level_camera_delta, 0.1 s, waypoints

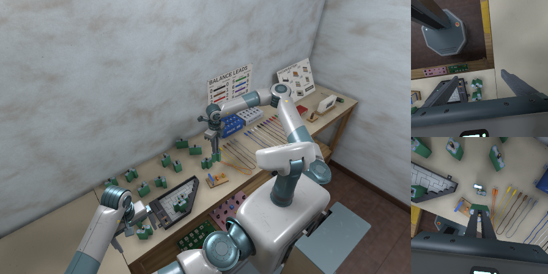R 15 906 908, 1 100 0, 59 -1 81, 11. L -297 837 381, 0 100 0, -80 0 -60, 128. Base. Camera 1093, -3 66 75, 100 5 0

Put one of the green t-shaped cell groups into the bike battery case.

R400500441500523501489 L500500500500500500500 B500500500
